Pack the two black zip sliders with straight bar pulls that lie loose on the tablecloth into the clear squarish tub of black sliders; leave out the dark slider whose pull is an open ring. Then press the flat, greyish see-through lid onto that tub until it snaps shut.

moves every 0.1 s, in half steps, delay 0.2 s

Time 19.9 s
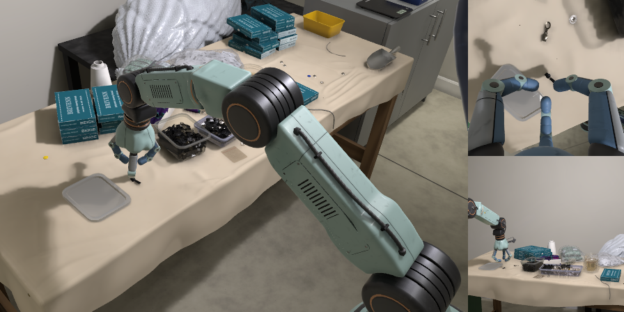C538 R450683471484598514589520460026t500479633i518511632m481511633e521595407

hold
hold
hold
hold
hold
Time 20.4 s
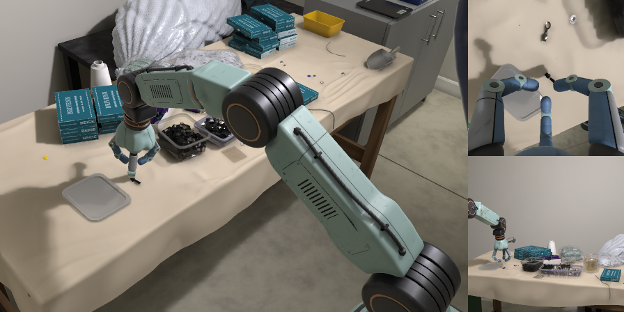C538 R450683471484598514589520460026t500479633i518511632m481511633e521595407

hold
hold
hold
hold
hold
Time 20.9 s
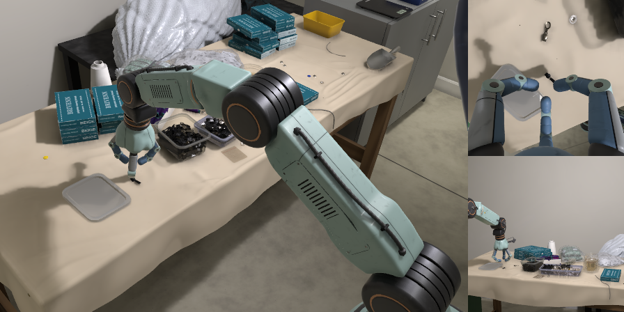C538 R450683471484598514589520460026t500479633i518511632m481511633e521595407

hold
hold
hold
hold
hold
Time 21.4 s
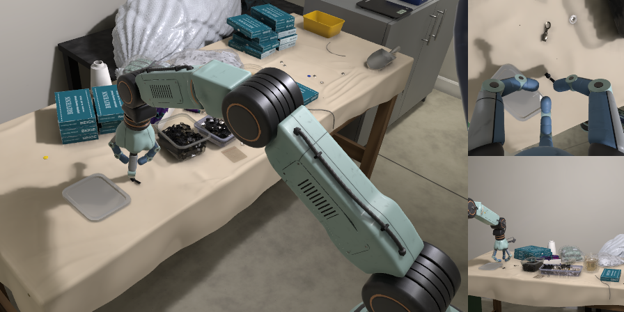C538 R450683471484598514589520460026t500479633i518511632m481511633e521595407

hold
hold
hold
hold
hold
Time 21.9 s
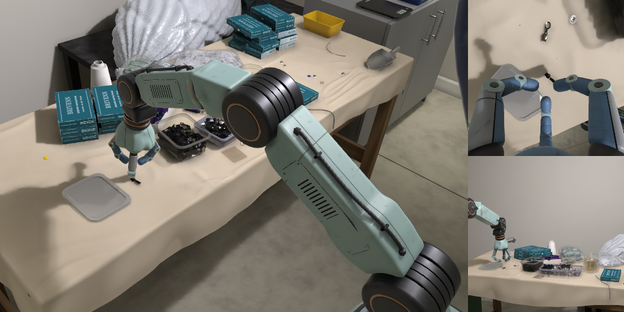C538 R450683471484598514589520460026t500479633i518511632m481511633e521595407

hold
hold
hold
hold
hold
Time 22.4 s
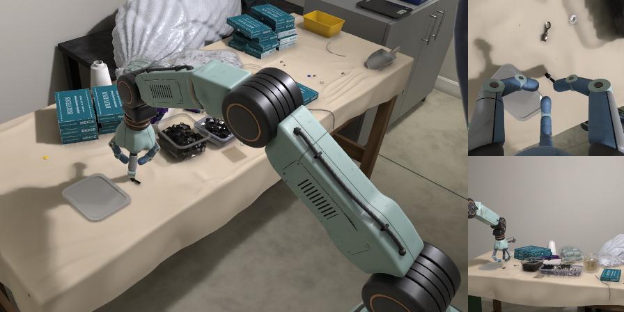C538 R450683471484598514589520460026t500479633i518511632m481511633e521595407

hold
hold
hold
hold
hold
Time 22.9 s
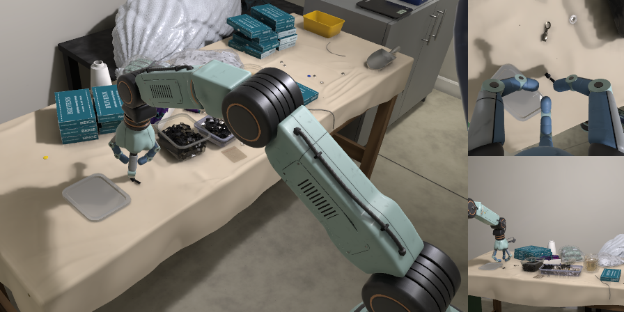C538 R450683471484598514589520460026t500479633i518511632m481511633e521595407

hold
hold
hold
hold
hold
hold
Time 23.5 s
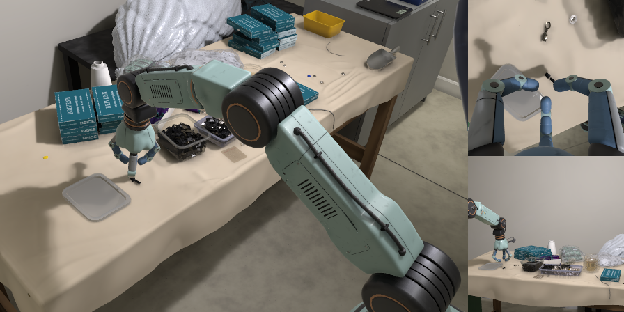C538 R450683471484598514589520460026t500479633i518511632m481511633e521595407

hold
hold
R498512501493500496500
R497524505486500490500
R496538509481500485500
R494540507479498484500
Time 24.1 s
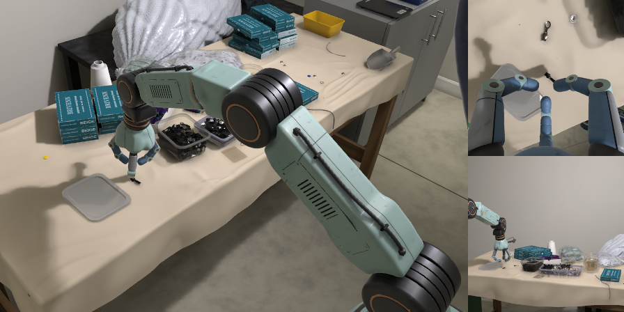C538 R450683471484598513589520460026t500479633i518511632m481511633e520597408

R497536505484498490500
R499532504491500494500
R500526500
R500522500498500500500
R500512500
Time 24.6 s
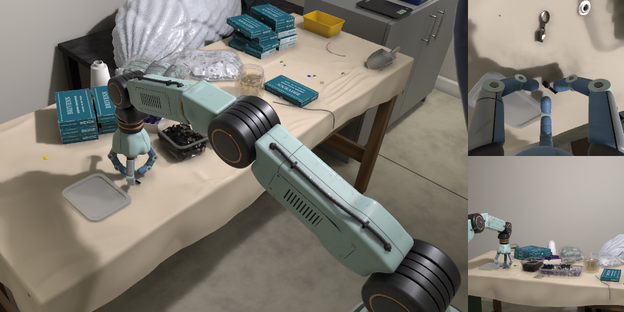C538 R449693473496600497591502459026t500479633i518511632m481511633e515616418

hold
hold
Ri501500501
hold
hold
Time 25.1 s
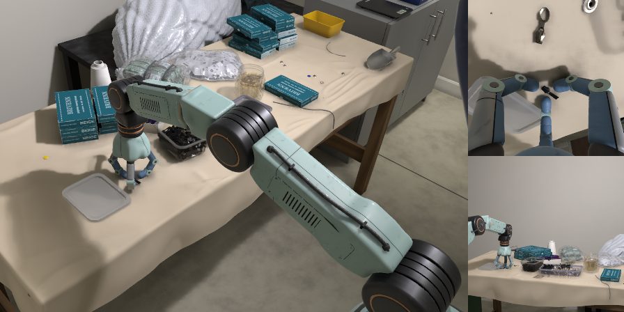C538 R449696473497600496591502459026t500479633i518511632m481511633e515618418

hold
Rt500505500i497498501m504498500
hold
R500504500m504498500
Rt500504500i496498501m504497500
Rt500504500i497498501m504497500
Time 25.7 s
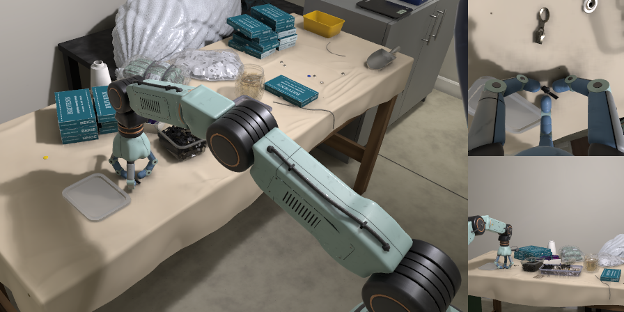C538 R449696473497600496591502459021t500482633i516510632m484509633e515618418

Ri497498501m504497500
Rt500504500i497498501m505498500
Rt500504500i497498501m505498500
Rt500502500i499499501m501500500
Rt500501498i498498498m503499497
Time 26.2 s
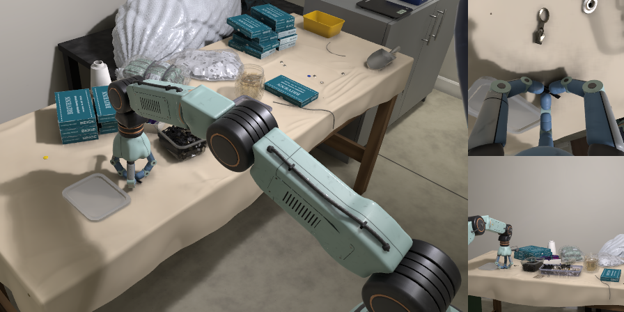C538 R449696473497600496591502459010t500488632i512507632m489506633e515618418

Rt500502497i496497496m505497495
Rm505497496
Rt500501499i496498498
hold
hold
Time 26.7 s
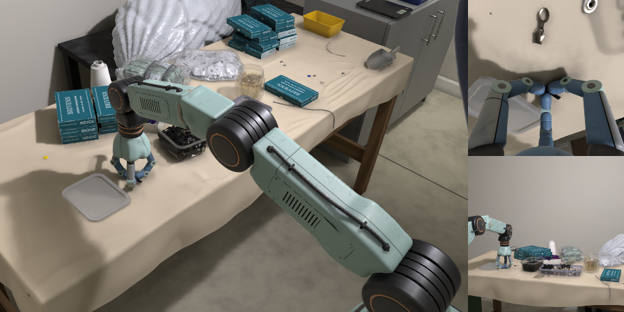C538 R449696473497600496591502459008t500489631i511506631m490506632e515618418

hold
R498492500
R498484500
R500476500
R501472502
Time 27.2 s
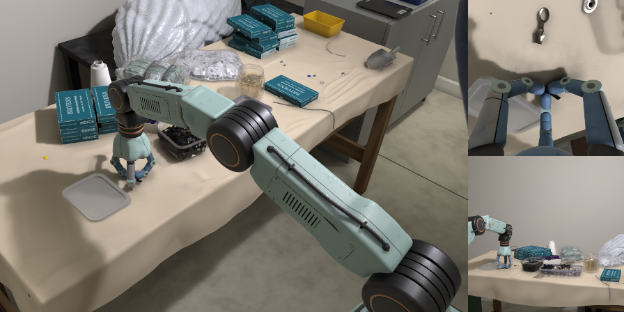C538 R449695473497600496591502459008t500489631i511506632m490505632e515618418

R505456505502500500500i495499497m503500499
R510440511505500503500
R521424522514500512500
R533422533520500518500
R547434549521498516500i496498496
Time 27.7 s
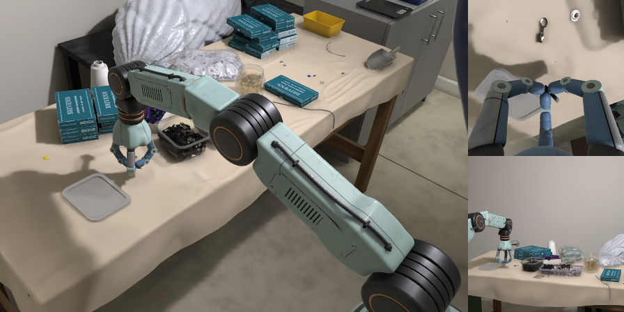C538 R450685474495600498591504459007t500489631i511507632m491504631e517612417

R559456562518498511500i496497496
R566474574514500503500
R568484575509498498500
R565492576507498498500i495497496
R561496569507500498500
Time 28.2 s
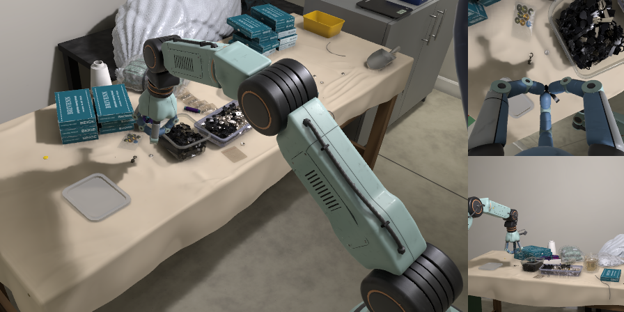C538 R461670487483598513590520461007t500489631i511507632m491504631e528594415

R550496556505500497500
R535496540505498497500m502501500
R517500521
hold
hold
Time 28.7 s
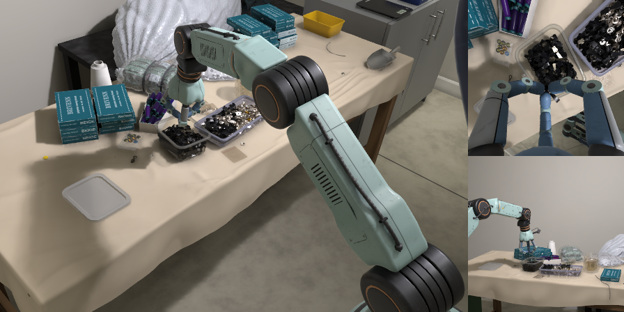C538 R478668506486597519591521464007t500489632i511506632m491504631e533596422

Rt500501500
hold
hold
hold
hold
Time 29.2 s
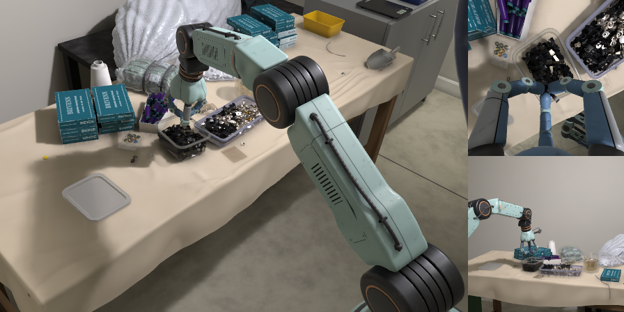C538 R478668507486597520591520464007t500489632i511506632m491504632e533596423

Ri494497495
R500506500498500500500
R499524504495500497500
R496540507491500494500
R494548509489500493500
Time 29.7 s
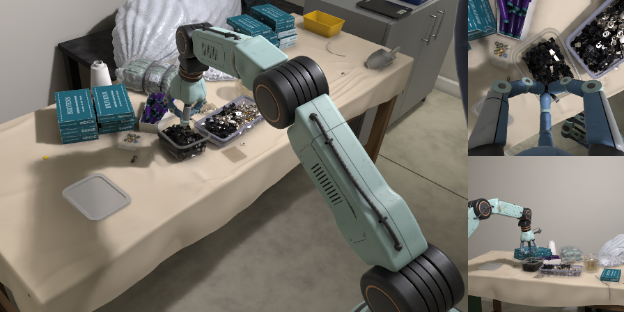C538 R478668507486597519591520464007t500489632i511506632m490504632e533597423

R496544507491500494500
R499536504495500497500
R500530502m503502500
R500526500
R500522500i497498498m502501500
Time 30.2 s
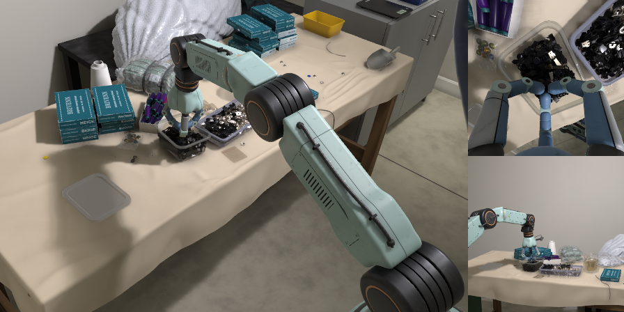C538 R477680508491599512592512463007t500489632i511506631m490504632e531609430

Rt500501500i499500500m501500500
R500502500t500498500i502501500m498501500
Rt500496500i503502500m496502500
Rt500494500i504502500m495502500
R500500500i502501500m496503500
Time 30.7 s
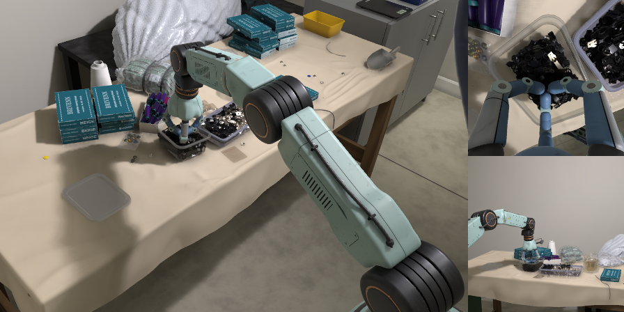C538 R477684508491599511592512463008t500489632i512507632m490505632e530610430

Rt500497500i501501500
Ri501501500m498502500
Rm498502501
Ri501500501m499501501
hold
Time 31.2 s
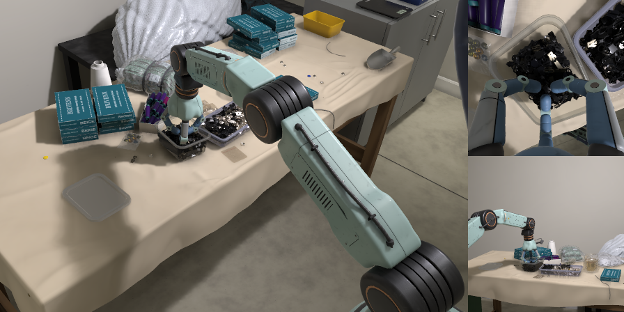C538 R477684508491599512592512463018t500483632i515508632m485508632e530610430

hold
R500496500m500501500
R500478500
R499458498t500494500i505503500m495504500
R487450484502492500500t500488501i510506500m489506500
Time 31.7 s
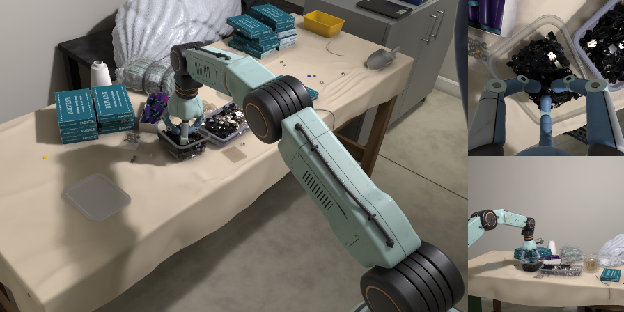C538 R477684508491599511592512463019t500482632i516509633m485509633e530610430

R473454468506484501500
R463470451508476502500t500493500
R455488441510470502500t500497500i503502500
R452494436510468502500
R452496436510468502500
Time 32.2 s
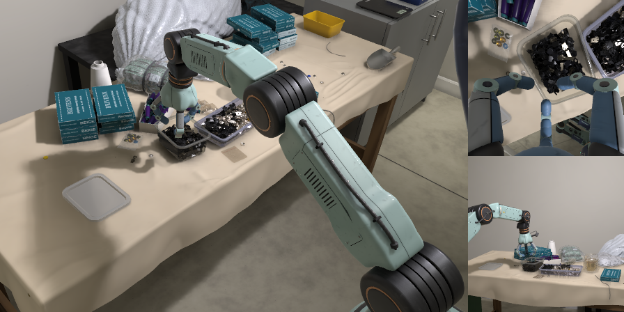C538 R472673502489598514595515474041t500471633i525514633m475514633e530602424

R452496438509466504500
R454496439509468504500
R452498438510468502500
R450500436508466500500
R450504438504466499500
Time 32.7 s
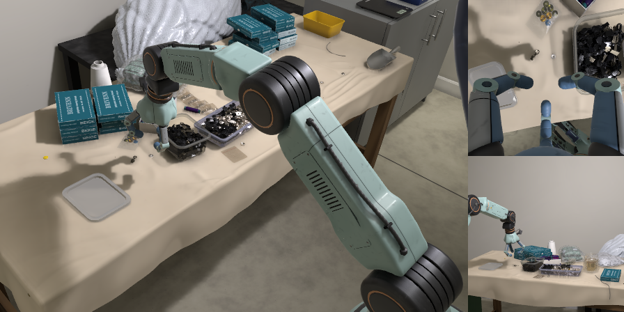C538 R459671485481596519598519506044t500470633i526515633m474515633e527591410

R450508436503466497500
R451514440501468494500
R449518440500468492500
R451522440497468489500
R453524441495470488500
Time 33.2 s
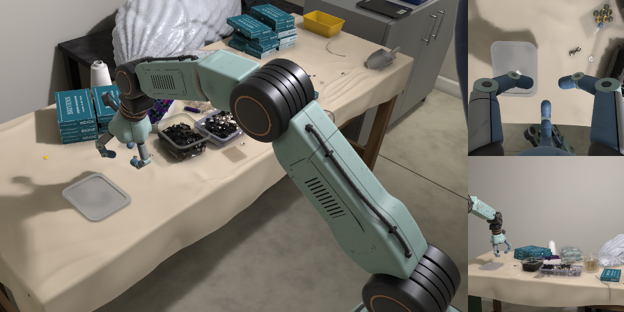C538 R445673467477596517591515538044t500470633i526515633m474515633e523589402

R453526443495470486500
R452526445495470486500
R455526448495472488500
R459524448495472488500
R469518461496478491500
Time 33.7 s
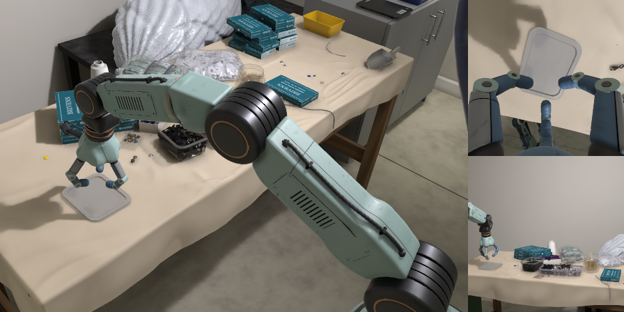C538 R432680450485599509578506562044t500470633i526515633m474515633e513600400

R476514473498486493500
R489506487499494498500
hold
R500500500500500500500
hold
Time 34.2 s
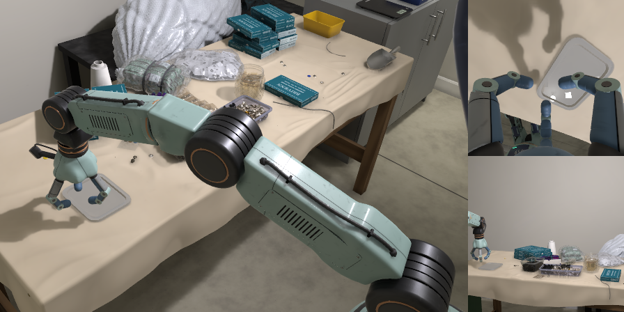C538 R425684441492600504566502575044t500470633i526515633m474515633e506610399

hold
hold
hold
hold
hold
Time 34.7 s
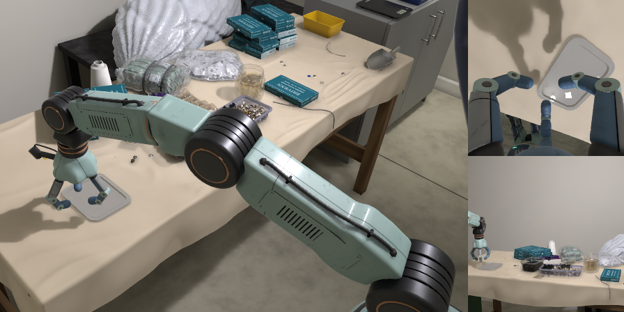C538 R425684441492600504566502575044t500470633i526515633m474515633e506611399

hold
hold
hold
hold
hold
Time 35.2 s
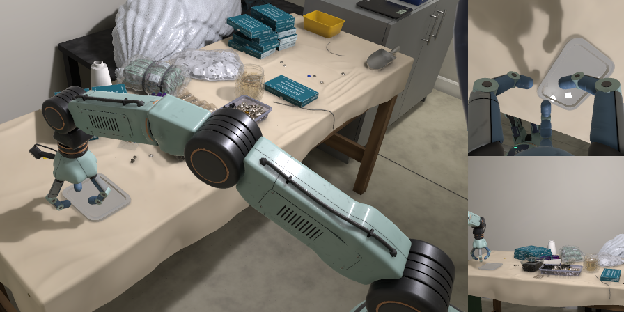C538 R425684441492600504566502575044t500470633i526515633m474515633e506611399

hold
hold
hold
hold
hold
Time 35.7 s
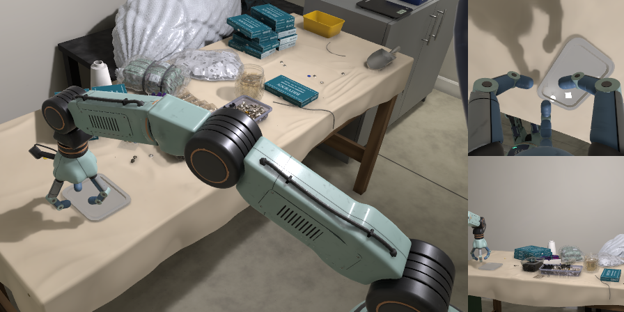C538 R425684441492600504566502575044t500470633i526515633m474515633e506611399

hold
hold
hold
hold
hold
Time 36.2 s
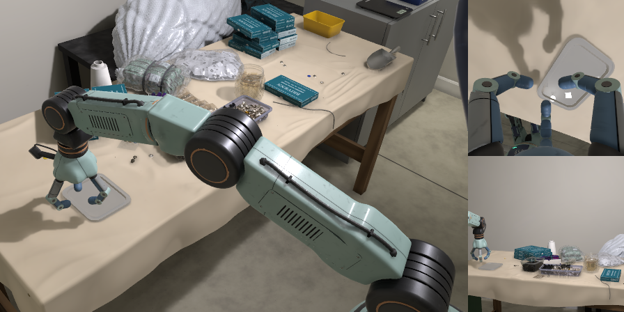C538 R425684441492600504566502575044t500470633i526515633m474515633e506611399

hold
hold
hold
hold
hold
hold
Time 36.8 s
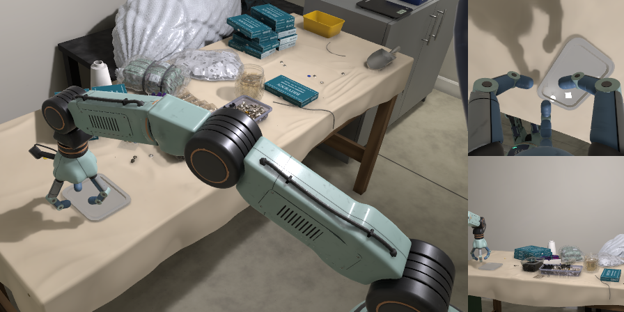C538 R425684441492600504566502575044t500470633i526515633m474515633e506611399

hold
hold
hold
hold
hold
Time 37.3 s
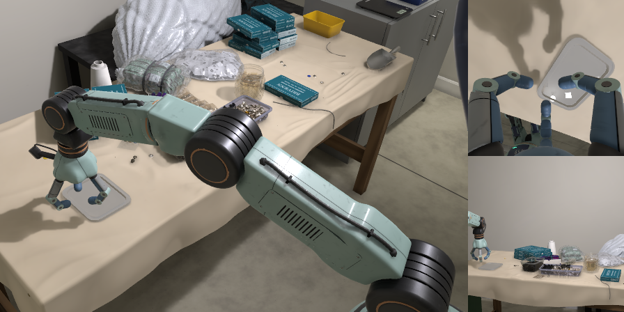C538 R425684441492600504566502575044t500470633i526515633m474515633e506611399

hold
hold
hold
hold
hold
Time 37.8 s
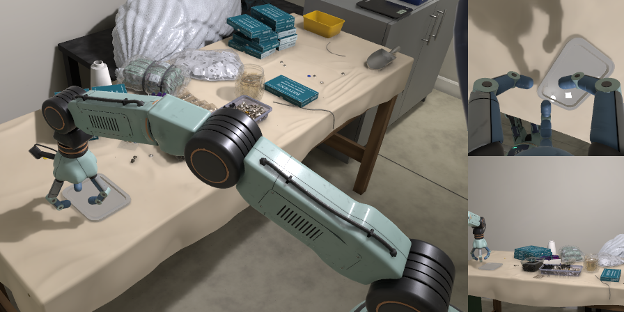C538 R425684441492600504566502575044t500470633i526515633m474515633e506611399

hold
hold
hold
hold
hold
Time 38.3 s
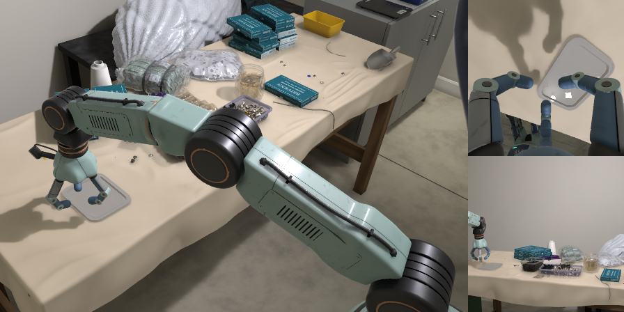C538 R425684441492600504566502575044t500470633i526515633m474515633e506611399

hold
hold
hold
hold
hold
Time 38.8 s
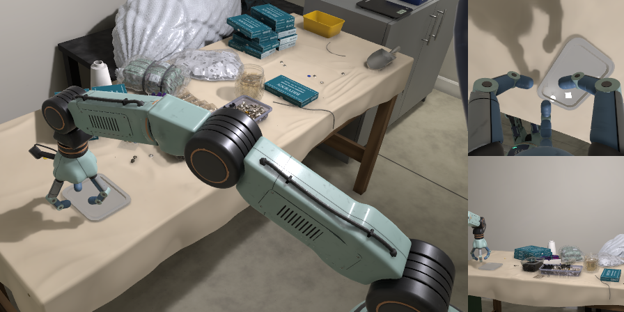C538 R425684441492600504566502575044t500470633i526515633m474515633e506611399

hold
R499514504497502495500
R498530508494504490500
R498542510494504490500
R499540506496502491500
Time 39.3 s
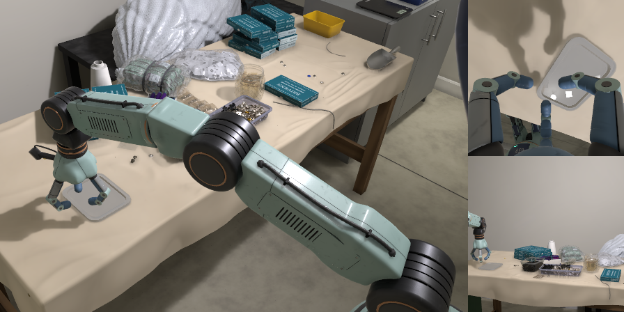C538 R425686441495600503567502574044t500470633i526515633m474515633e506613400

R500534502
R498526501
R500520500
R500518500
R500516500
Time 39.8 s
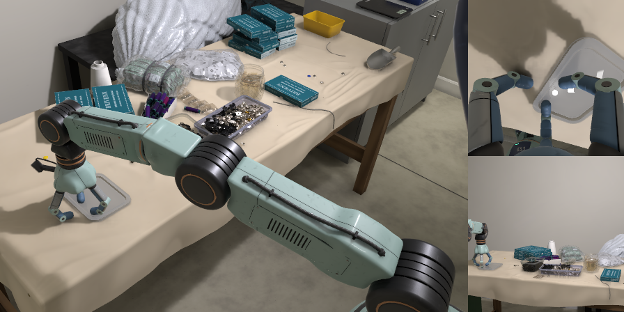C538 R425695442500600500568500573044t500470633i526515632m474515633e502627403

hold
hold
Ri501501502m501500502
hold
Rt500499500m500500502
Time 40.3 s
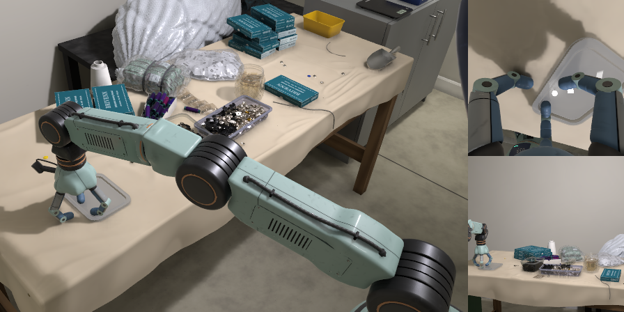C538 R425696442499600501568500573044t500470632i526515631m473515631e502627403

Rt500505500i497498501m504498501
Rt500506500
R500514498498500500500
R500514498t500504500i497499501m503499501
Ri497499502m503499502
